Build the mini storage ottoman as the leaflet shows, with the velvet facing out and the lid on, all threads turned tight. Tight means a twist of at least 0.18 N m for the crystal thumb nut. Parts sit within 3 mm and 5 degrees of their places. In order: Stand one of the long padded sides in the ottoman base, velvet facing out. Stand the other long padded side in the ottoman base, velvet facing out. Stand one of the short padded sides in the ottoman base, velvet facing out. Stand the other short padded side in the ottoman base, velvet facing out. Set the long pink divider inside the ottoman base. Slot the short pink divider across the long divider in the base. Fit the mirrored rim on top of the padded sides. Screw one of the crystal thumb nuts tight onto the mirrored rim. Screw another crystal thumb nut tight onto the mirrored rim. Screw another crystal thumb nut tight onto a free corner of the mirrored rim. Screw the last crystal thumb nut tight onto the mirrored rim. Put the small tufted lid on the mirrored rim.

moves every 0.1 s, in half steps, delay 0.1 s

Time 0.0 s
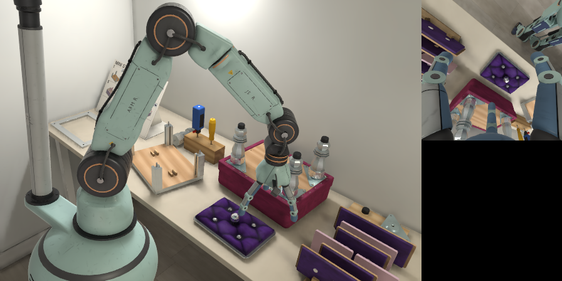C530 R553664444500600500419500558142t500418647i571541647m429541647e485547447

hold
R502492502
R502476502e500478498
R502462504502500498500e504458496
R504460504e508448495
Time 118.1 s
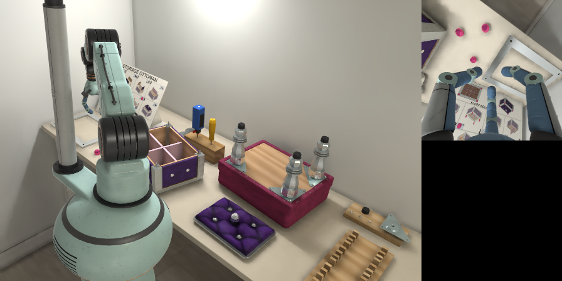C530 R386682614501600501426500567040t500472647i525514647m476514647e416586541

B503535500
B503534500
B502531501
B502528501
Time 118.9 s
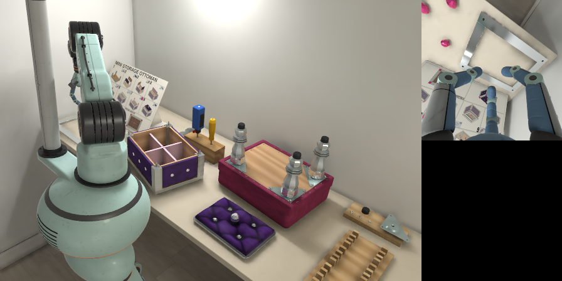C530 R367682633501600500426500567040t500472647i525514647m476514647e399586559

B500509500
hold
hold
hold
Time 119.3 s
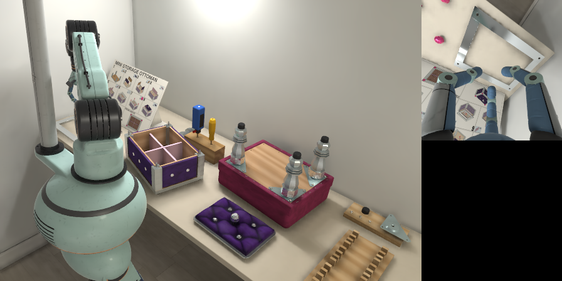C530 R365682635501600500426500567040t500472647i525514647m476514647e397586560

hold
hold
R498504502
R498524504
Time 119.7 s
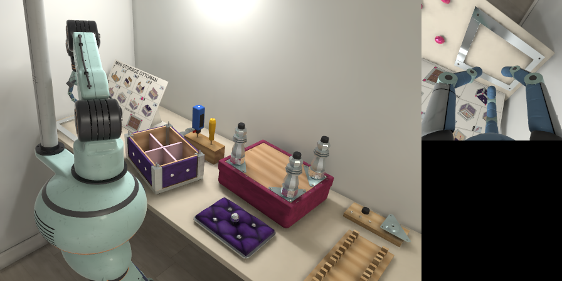C530 R365682634501600501426500567040t500472647i525514647m476514647e397586560

R497546508
R497568508
R498578504
R500566500
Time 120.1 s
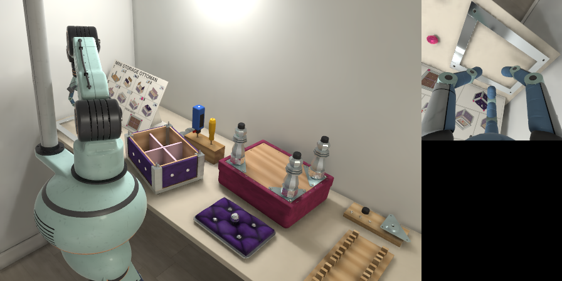C530 R365694636501600500426500567040t500472647i525514647m476514647e395595563

R500546500
R500526500
hold
hold
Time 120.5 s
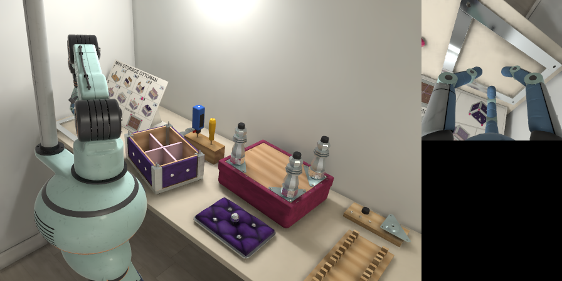C530 R365703636501600500426500567040t500472647i525514647m476514647e395599564

hold
R504522504500502500500t500488500i510506500m490506500
R507546511t500476500i520512500m479512500
R509560513500502502500t500467500i529516500m471517500
